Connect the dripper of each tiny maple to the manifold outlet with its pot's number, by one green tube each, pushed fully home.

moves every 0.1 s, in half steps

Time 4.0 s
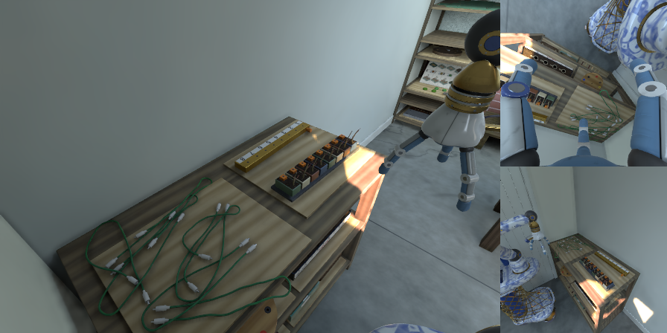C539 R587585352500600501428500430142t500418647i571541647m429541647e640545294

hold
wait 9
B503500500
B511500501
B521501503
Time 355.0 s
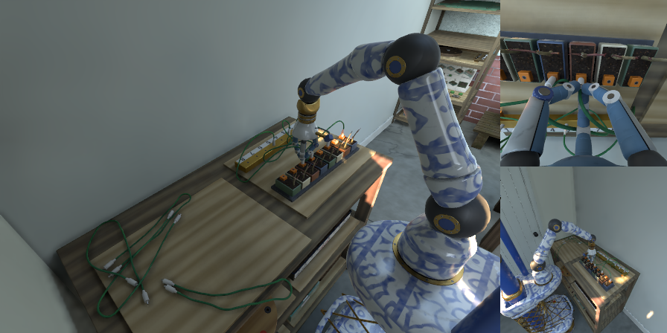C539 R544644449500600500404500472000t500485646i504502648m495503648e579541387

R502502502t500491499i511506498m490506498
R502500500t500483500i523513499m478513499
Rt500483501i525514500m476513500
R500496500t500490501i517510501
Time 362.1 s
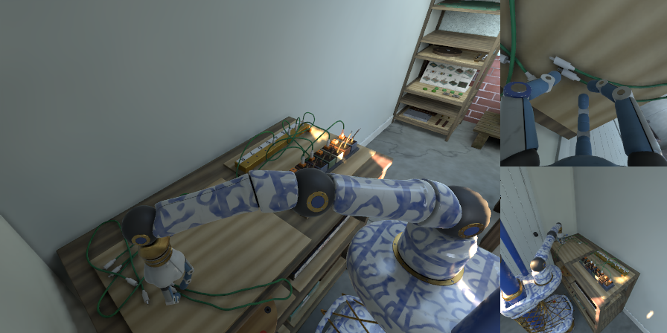C539 R451659333505600502592496461035t500453647i513507647m486508647e528590346

R500514502510506503500
R500512502506504501500
R500512500
R498508500
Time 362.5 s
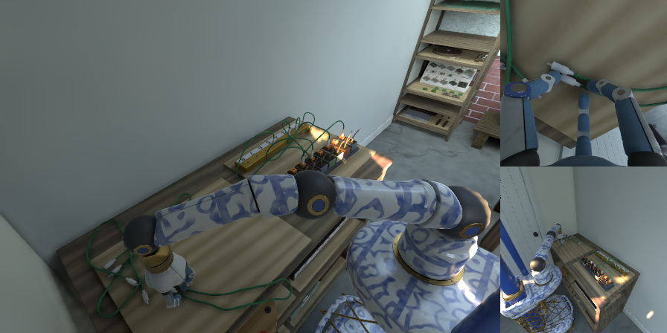C539 R451662333504600506591499458035t500453647i513507647m486508647e528590345

R498504500
R498504502
R496504502
R496504502
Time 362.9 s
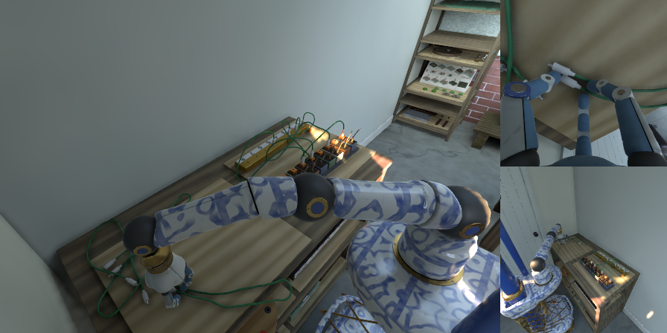C539 R450663334504600506591499458035t500453647i513508647m486508647e527592344

R498504500t500501499
hold
R500502502
Rt500501500
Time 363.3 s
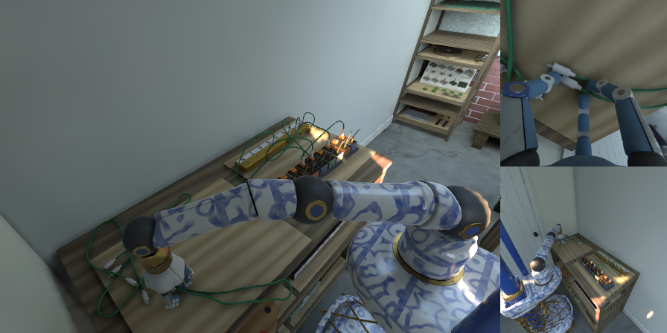C539 R450663334504600506591499458035t500453646i513508647m486508647e527593344

Rt500501501
hold
Rt500501502
hold
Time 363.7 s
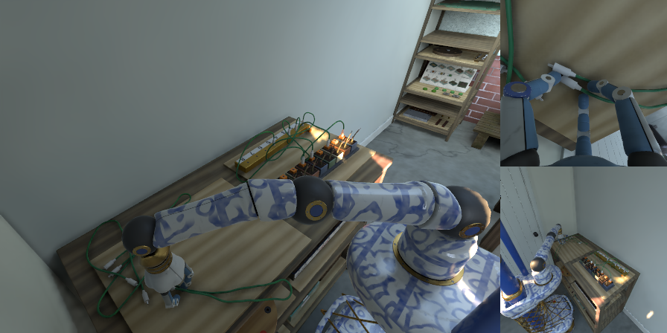C539 R450663334504600506591499458035t500453647i513508647m486508647e527593344

hold
Rt500501500
Rt500501499
Rt500501497
